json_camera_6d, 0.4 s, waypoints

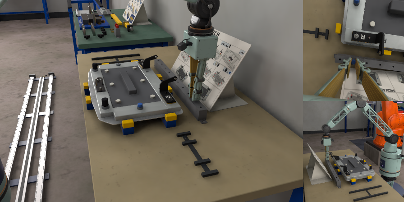R 173 -30 1051, 0 88 48, -28 -46 84, 17. Camera 558, 0 -88 -48
{"arm": {"position": [0.173, -0.030, 1.051], "rotation": [-0.960, 0.135, -0.247, -0.281, -0.464, 0.840], "gripper": 0.017}}

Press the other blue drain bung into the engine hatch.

{"arm": {"position": [0.160, -0.106, 1.026], "rotation": [-0.956, 0.144, -0.257, -0.294, -0.459, 0.838], "gripper": 0.009}}
